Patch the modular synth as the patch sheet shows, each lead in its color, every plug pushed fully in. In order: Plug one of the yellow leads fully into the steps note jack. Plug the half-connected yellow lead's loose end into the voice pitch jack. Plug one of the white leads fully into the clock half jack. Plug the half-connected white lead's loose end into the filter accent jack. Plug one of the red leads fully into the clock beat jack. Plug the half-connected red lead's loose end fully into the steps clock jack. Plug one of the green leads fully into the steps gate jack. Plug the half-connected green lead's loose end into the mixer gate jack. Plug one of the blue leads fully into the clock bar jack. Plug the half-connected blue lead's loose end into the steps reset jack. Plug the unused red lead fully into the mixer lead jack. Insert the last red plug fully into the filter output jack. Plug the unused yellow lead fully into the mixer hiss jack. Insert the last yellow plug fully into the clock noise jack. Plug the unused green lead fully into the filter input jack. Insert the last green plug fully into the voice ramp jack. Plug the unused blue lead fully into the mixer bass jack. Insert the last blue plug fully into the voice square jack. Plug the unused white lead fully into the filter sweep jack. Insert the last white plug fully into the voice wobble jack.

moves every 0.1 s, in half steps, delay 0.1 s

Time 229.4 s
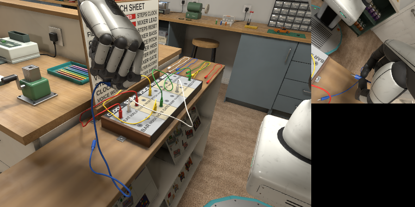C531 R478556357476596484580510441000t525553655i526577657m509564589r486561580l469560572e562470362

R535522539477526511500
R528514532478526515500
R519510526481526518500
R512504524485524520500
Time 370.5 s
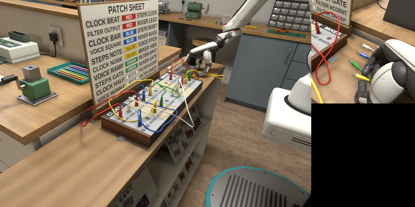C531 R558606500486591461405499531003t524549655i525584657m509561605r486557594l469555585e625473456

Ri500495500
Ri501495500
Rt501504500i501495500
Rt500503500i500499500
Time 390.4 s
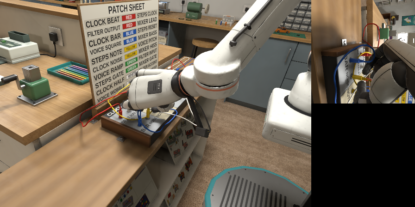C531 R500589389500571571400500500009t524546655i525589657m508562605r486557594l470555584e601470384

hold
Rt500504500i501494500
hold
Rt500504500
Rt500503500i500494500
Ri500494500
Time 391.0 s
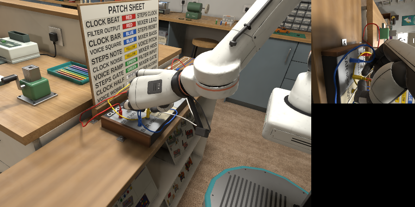C531 R500589389500571571400500500002t524549655i526584657m508562605r486557594l470555584e601470384

Rt500503500i501494500
Rt500504500i501494499
Rt500499500i500498499
Rt501504497i501494496m500500499r500500498l500500499
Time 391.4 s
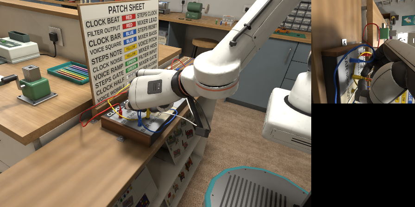C531 R500589389500570571400500500000t524552655i526579658m508561605r486557594l470555584e601470384

Rt501510494i502489493m500500496r500500496l500500496
Rt502516492i503485491m500500495r500500496l501500496
Ri503485491m500500495r500500496l501501496
Rt502515493i503485492m500500495r500500496l501501496
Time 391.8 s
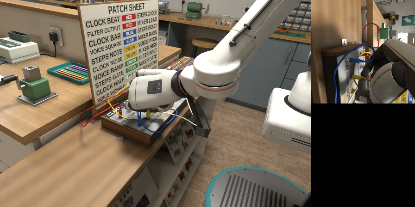C531 R500589389500571571400500500000t524553654i527577656m509562601r486557590l470555581e601470384

Rt502515493i502484491m500500496r500501496
R503500500t502517492i501483490m501500496r500501496l501501497
Rm501500496r500501496l500501497
Rm500500496r500501496l500501497
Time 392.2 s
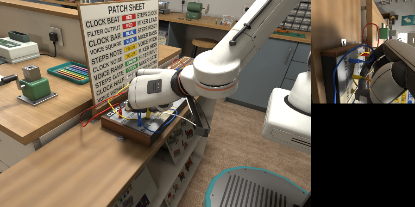C531 R500589389500571571400500500000t524553654i528577656m509562596r486557586l470557577e601470384

Rm500500496r500501496l500501497
R506502500
R507504499m500501497r499502498l500501498
R506508497
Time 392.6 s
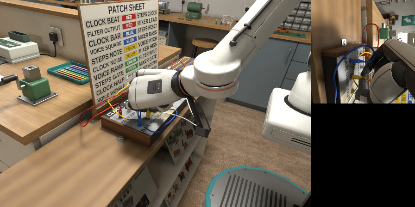C531 R500589389500571571400500500000t524554654i526576656m509562591r486558581l470558573e601470383

R504512499
R504516501m500502499r500502499l500501500
R504518501
R506522503
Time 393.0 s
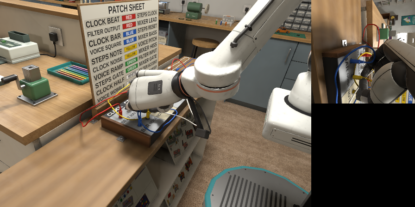C531 R500590388500571571400499500000t522554654i526577656m509564589r486561580l469559572e600470383

R506522503
hold
R507520504
hold
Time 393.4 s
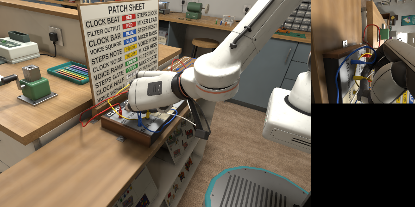C531 R500590388500571570400499500000t521554653i526577656m509564588r486561580l469560572e600471383

hold
R507510504t506514493i503485492m500499502l501499501
R507504504t505506497i501495496m500498507r500498505l500500503
R507504504t503496500i499506500m500498512r500495508l502496507
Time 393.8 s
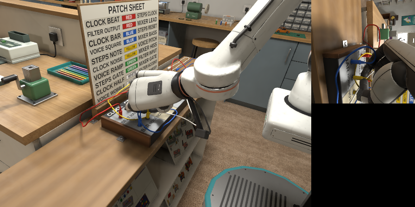C531 R500590388500571570400499500000t522554654i526577656m509564589r486561580l469559573e600470383

R506504503t502492502i498510501m499499513r500498507l501497510
Rt502491502i498511502r500499504
Ri499507501m500499505r500500503l500499505
Rt501498500i500502500m500500503r500500503l500500502
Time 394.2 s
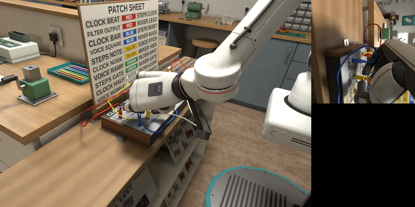C531 R501591388500571571400500500008t524546655i525588657m509562603r486558588l469556583e600470383

Rr500500503l501500502
Rt500501500i500498500r500500503
R500494503r500500503
R498490507r500499502
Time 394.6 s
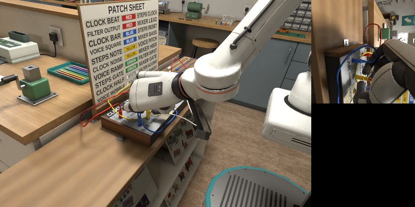C531 R501590388500570571400500500009t525545655i525588657m509562605r486558592l470556585e600470383

hold
hold
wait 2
Rt500505500i501494500
hold
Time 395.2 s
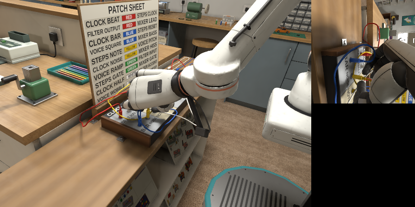C531 R500589389500571571400500500008t525546655i525588657m509562605r486557594l470556585e601470384

Ri501494499
Rt500503499i501494499
Ri500494500
Rt500503500i500495500
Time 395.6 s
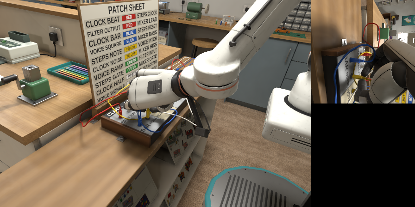C531 R500589389500570571400500500000t525551655i526579657m509562605r486557594l470556585e601470384

Rt500501499i500498499l500500499
R501498501t501507496i502493495m500500496r500501497l500500497
Rt502512493i503488492m500499495r500500496l501500496
Rt502514493i503486492r500500496
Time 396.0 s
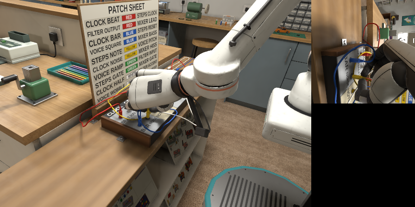C531 R500589389500571571400500500000t525552654i527578656m509562603r486557592l470556583e601470384

Rt501515493i502485492m500500495r500500496l501501496
Rm500500495r500500496
Rt502516493r500500496l501501497
Rt502517492i503485492m500500496r500501496l500501497
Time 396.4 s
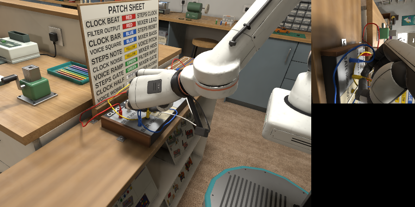C531 R500589389500571571400500500000t524553654i526576655m509561597r486557587l470557579e601470384

Rm500500496r500501496l500501497
Ri503484491m500500496r499501496l500501497
R503502500m500501496r499501497l500501497
R504506499
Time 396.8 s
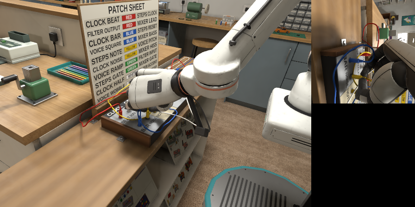C531 R500589389500571571400500500000t524554654i528577656m509561592r486558582l470558574e601470384

R506510497m500502498r500502498l500501498
R504514499
R506518500
R506520503m500501499r499502499
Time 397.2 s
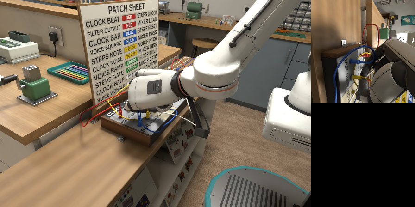C531 R500589388500571571400499500000t522554654i528577656m509563590r486560580l469559573e600470383

R507524504
R507524504
hold
hold
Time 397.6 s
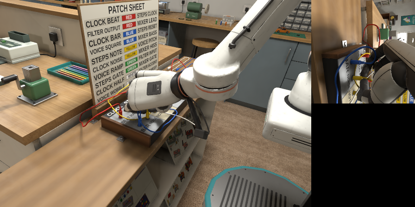C531 R500590388499571570400499500000t520554653i528577655m509564589r485561580l469559572e600471383

hold
R510510504t506515493i501486492m500500501r500500501l500500501
R510502504t506506497i500495497m500498507r500497504l502497503
R507502504t505496500i499507500m500501510r500499507l502496507
